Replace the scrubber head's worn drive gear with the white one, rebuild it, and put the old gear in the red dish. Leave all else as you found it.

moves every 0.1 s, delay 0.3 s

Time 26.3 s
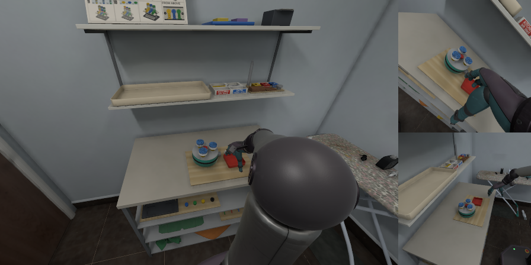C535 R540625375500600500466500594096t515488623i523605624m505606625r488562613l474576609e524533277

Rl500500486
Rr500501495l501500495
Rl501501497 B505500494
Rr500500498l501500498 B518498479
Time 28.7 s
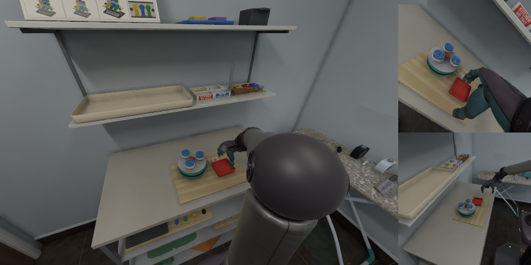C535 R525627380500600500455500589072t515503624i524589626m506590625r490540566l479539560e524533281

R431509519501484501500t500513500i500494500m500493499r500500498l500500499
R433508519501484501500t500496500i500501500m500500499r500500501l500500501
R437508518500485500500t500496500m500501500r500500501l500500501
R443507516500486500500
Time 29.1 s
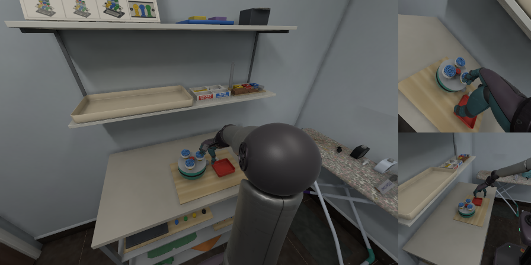C535 R503630386500600500440500580063t515509624i524587626m506588625r490540565l479539559e524535290

R456505512500489500500
R469503508501493501500
R484501504501496501500
hold
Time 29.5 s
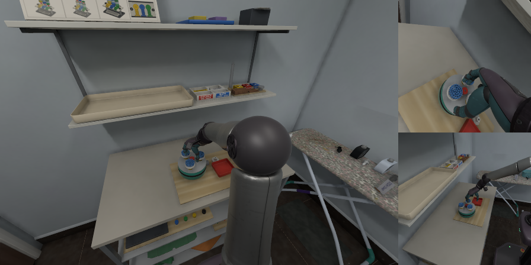C535 R484633392501600499428501569067t515506625i523588626m506589625r490540566l479539560e521538300

R499500500
hold
hold
hold
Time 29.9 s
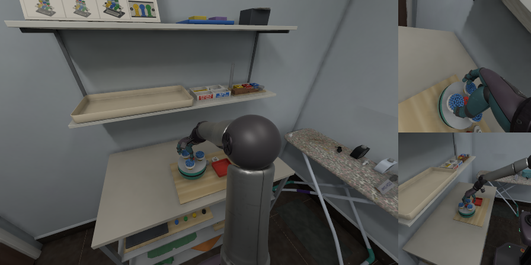C535 R480633394500600500425500567067t515506624i523588626m506589625r490540566l479539560e521539303

hold
hold
R501499499
R502498498
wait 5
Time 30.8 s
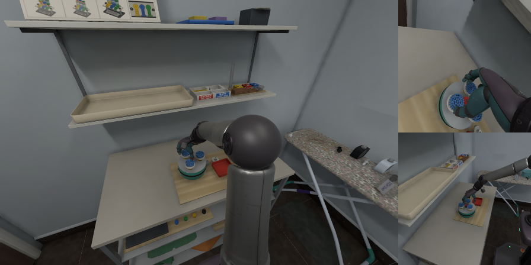C535 R480633393500600500426500567067t515506624i523588626m506589625r490540566l479539560e521539302

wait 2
R506507503
R511516506
R514533509
R513545508
R510546505
R506538502
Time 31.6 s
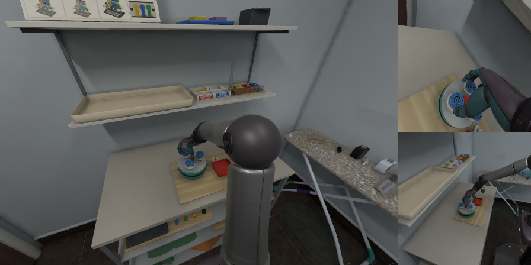C535 R482636395500600500426500567067t515506624i523588626m506589625r490540566l479539560e522540306

R503525500
R501515499
hold
hold
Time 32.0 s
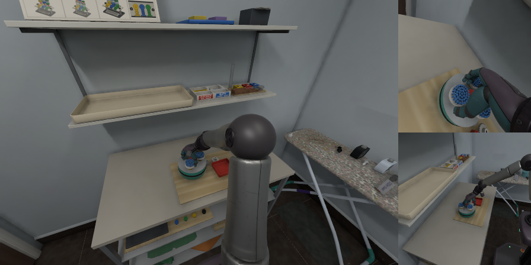C535 R485650396500600500425500567067t515506624i523588626m506589625r490540566l479539560e525544313

hold
R501500499t500506500i500495500m500494500
Rt500512500i500489500m500488500
Ri500489500m500488500
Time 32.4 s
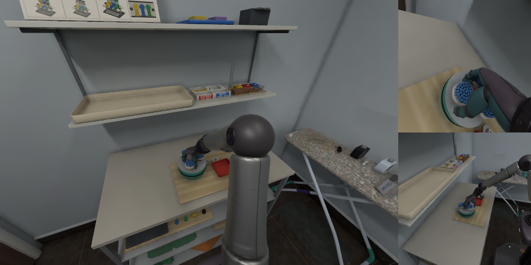C535 R485653396500600500426500567067t515506624i523588626m506589625r490540566l479539560e525545315

Rt500501500i500498500m500497500
Rt501519497i499493499m500493498r500500498l500500498
Rt503540489i498483497m499483495r500500497l501500497
Rt506553478i498474493m499475491
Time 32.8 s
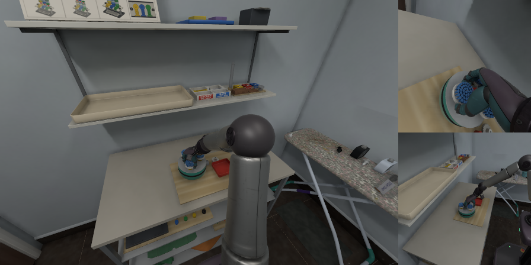C535 R485653396500600500426500567053t515512625i524580626m506580625r490540566l479539560e525545315

Rt505551479r500500497l501501497
Rt506553477i498469492m500471490r500500497
R500500499i497469492r500500497l500500498
Rt505551478i497470492r500500497l500500498
Rt505547482i497474494m499475492l500500498
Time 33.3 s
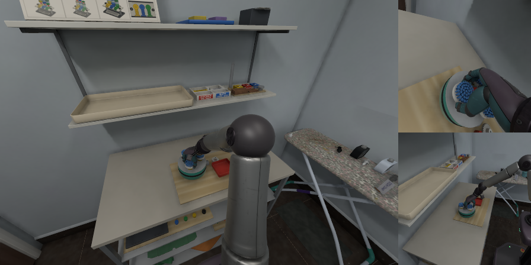C535 R485653396500600500426500567048t515516624i524580625m505580625r490540562l479540556e525545315

Rt504540487i497478496m499479494r500501497l500501498
R501488499t503532491i497483497m500483496l500501498
R501467499t502528493i498484497m500485496l500501498
R500457499t502527494i498485498r499501498
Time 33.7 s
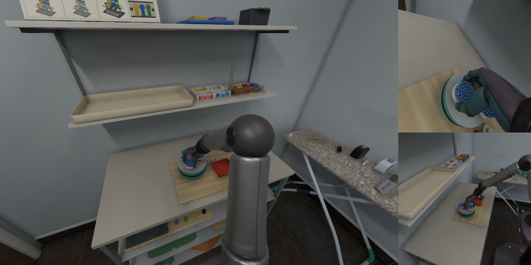C535 R485653396500600500426500567048t515516625i524580625m505579625r490541558l479540553e525545315

R500464499t502529493i498483497m500484495l500501499
Rt503536490i498480497m500481495r499501499
Rt504544485i498477495m500478493r500502499
Rt505550480i497473493m500474491
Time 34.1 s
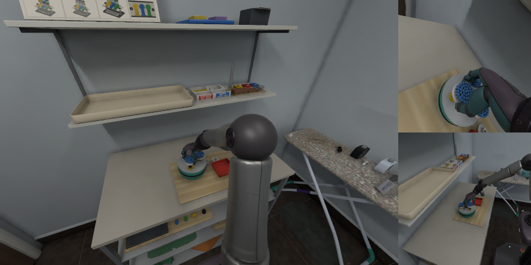C535 R485643396500600500426500567049t515515624i524579625m506579625r490542556l478541551e524542309

hold
hold
R499502491t505547482i498475494m500476492
R498506482t504544485i498477495m500478493
R495512466t503539488i498479496m500480494
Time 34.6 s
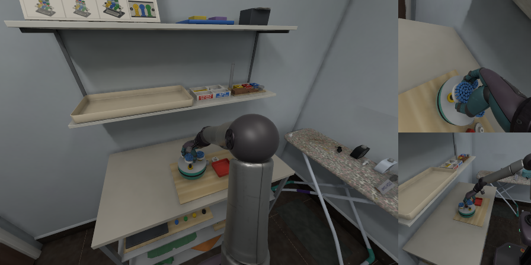C535 R485641396500600500426500567048t515515624i524579625m506579625r490543556l478542551e523541308

R493517452499500500500t503535490i497482496m499482495
R491524444t502532492i497484497m500484496
R491531443t502530493i498485497m500485496
R492540448t502529493
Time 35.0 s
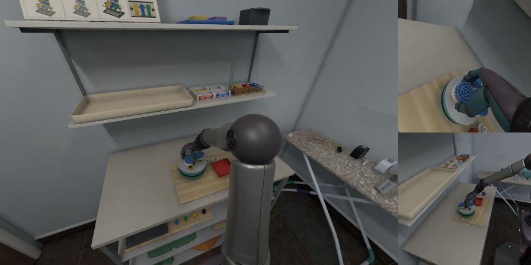C535 R484644390500600500426500567048t515515624i525579625m507579625r490543556l478542551e524539304

R494547456t503533491i498483497m500483495
R496553466499500500500t504540488i497480496m500480494
R498553475t505546483i497476494m499477492
R499544485t505549481i497474494m499475492
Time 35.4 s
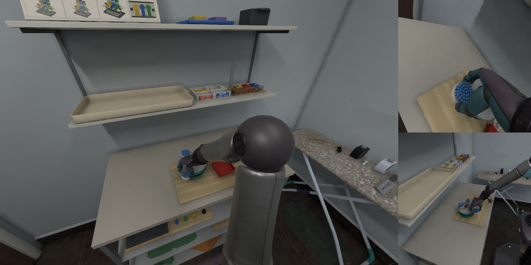C535 R480654373500600500426500567049t515515624i524579625m506579625r490543556l478542551e528539303

R500531492e558541540
R500518497t505548482e540531526
R500511498t503537489i498481496m500482494e526521516
Rt501513498i499493499m500494498e513512508
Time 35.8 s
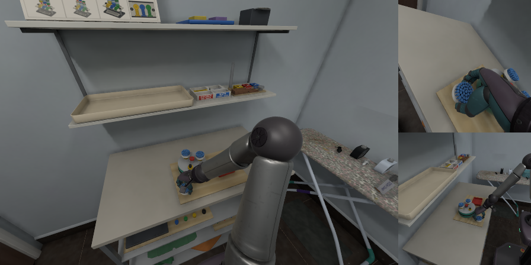C535 R479671365500600498426501567048t515515624i524579625m506578625r490543556l478542551e545550317

R500503499t500499500i500501500m500501500
Rt500497500i500503500m500503500
Rt500496500i500505500m500505500
Rt500488499i500513500m500512500r500498504l500498504
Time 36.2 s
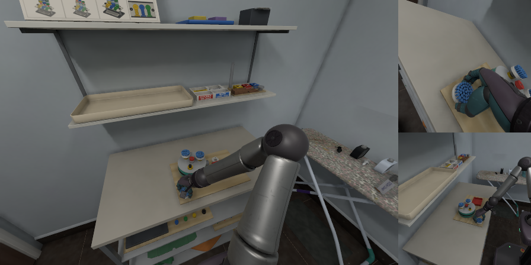C535 R479675365500600499425501567050t515514624i524579625m505579625r490543556l478542551e552556321

Rt500491499i500509500m501509500l500499503
Rt500496500i500502500m501503500r500498507l501498506
Rr500500504
Rr500500504l500500503
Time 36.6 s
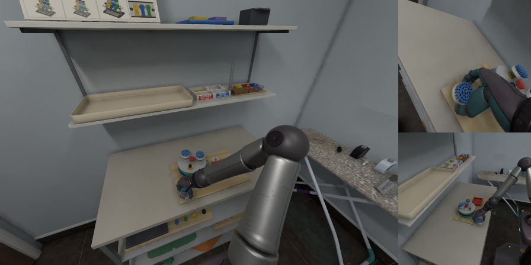C535 R479675365500600499425501567068t515506624i524589626m505588625r490542558l478540553e552556322

Rt500501500r500500502l500500502
Rt500501500r500500502
hold
Rr500499501l501500501
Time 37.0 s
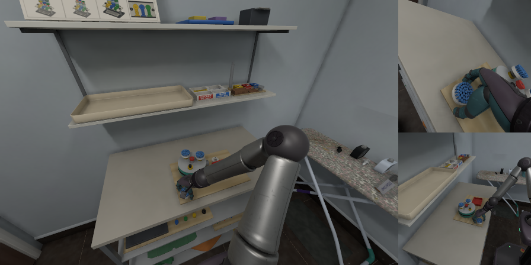C535 R479675365500600499425501567069t515505624i524588625m506589625r490541564l478539559e552556322

Rr500499501
R500494499
R501486499
R500473500
R500460501500501500500e430450447
R499449506500503500500
R499445518500508500500
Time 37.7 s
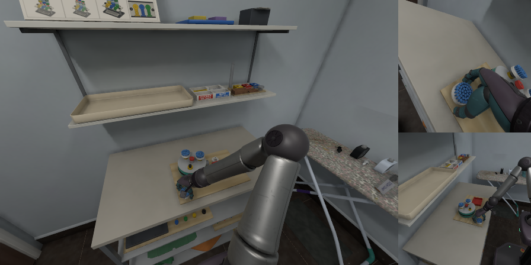C535 R479673365500600499426501567069t515505624i524588625m506589625r490540566l479539559e546551317

R499448533500513500500
R499456548500518500500
R499464558500521500500
R498472564501523500500
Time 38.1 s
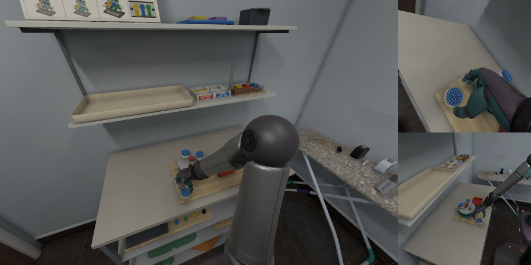C535 R479658368500600499428501570068t515505624i524588625m506589625r490540566l479539559e524538300

R498477566501524500500
R497484568501524500500
R497489567501524500500
R497494563501522499500
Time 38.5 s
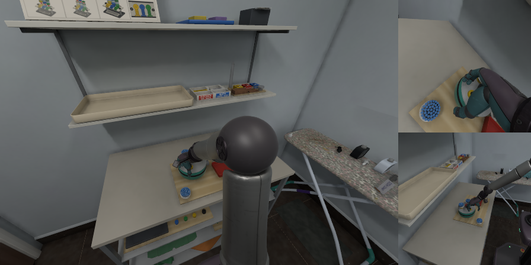C535 R479646387500600499446501584068t515505624i524588625m506589625r490540566l479539559e513539301

R498496555501519499500
R499497541501514499500
R500498528501510500500
hold
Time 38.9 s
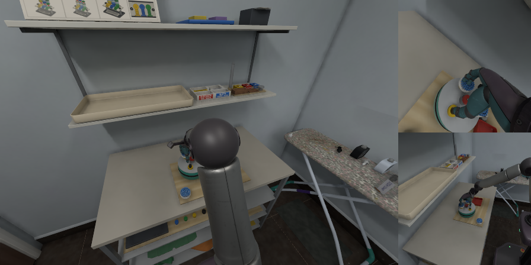C535 R478643408500600499469501595068t515505624i524588625m506589625r490540566l479539559e499546310

R501499506
hold
hold
hold
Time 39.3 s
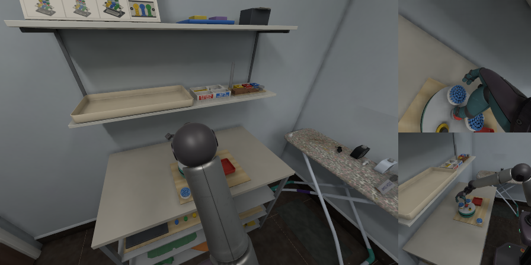C535 R477642417500600499479501598068t515505624i524588625m506589625r490540566l479539559e494549313

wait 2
R501509499
R502518499
R502526499
R502526500
R501520499
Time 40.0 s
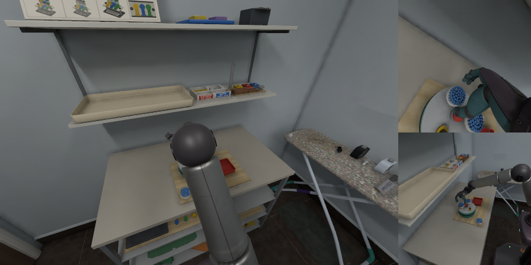C535 R477644418500600500480500598068t515505624i524588625m506589625r490540566l479539559e494550314

R501513499
R501507499
hold
hold
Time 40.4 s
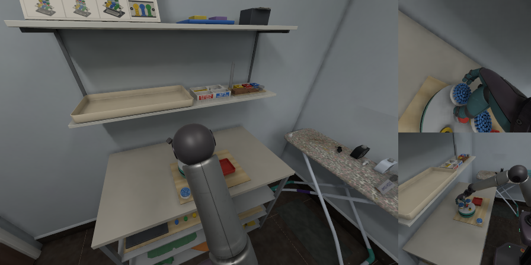C535 R478651418500600500480500598068t515505624i524588625m506589625r490540566l479539559e494552317

Rt500506500i500494500m500494500
Rt500512500i500488500m500488500
R501500499t500512500i500488500m500488500
Rt500501500i500498500m500497500
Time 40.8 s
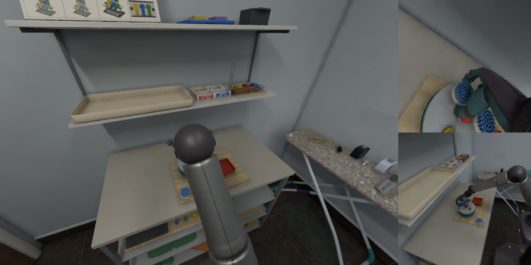C535 R478653418500600500480500598068t515505624i524588625m506588625r490540566l479539559e494552318

Rt501520497i499492499m500493498r500500499l500500499
Rt503541489i498482497m499484495r500500497l500500497
Rt506553478i497473493m499476491
Rt506551479m499476491r500500497l501500497
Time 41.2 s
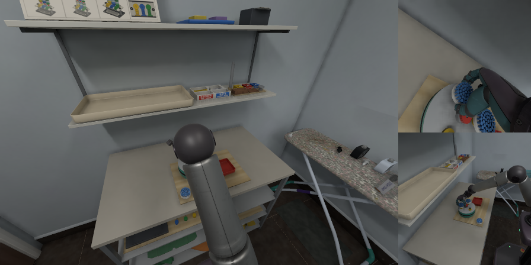C535 R478653418500600500480500598052t515513624i524580626m506579625r490540566l479539559e494552318

Rt506553477i497469492m500472490r500500497l501501498
Ri498468491l501501498
Rt505552478i498469492r500500497l500500498
Rt504547482i497473493m500476492l500500498
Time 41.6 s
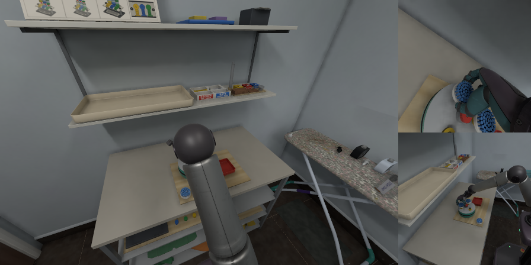C535 R478653418500600500480500598048t515516624i523580625m505579625r490540562l479540556e494552318

Rt503541486i497477495m499479494r500501497l500500498
R501488499t502533491i497482497m500483496l500501498
R501467499t502528494i498484498m500486497
R501457500t502526495i498485498m500487497r499501499l500501499
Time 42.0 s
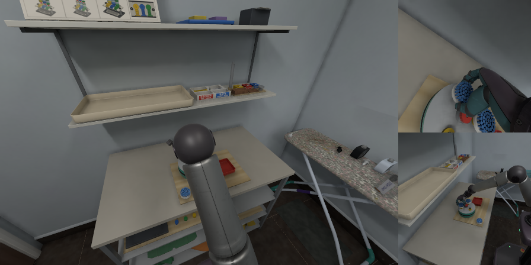C535 R478653418500600500480500598048t515515624i525579625m506579625r490540559l479540553e494552318

R500464499t502525495l500501499e497492486
R501481499t502529493i498484497m500485496r500501499
Rt504540488i497479495m500481494r500501499
Rt505550480i497473493m499475491r500502499
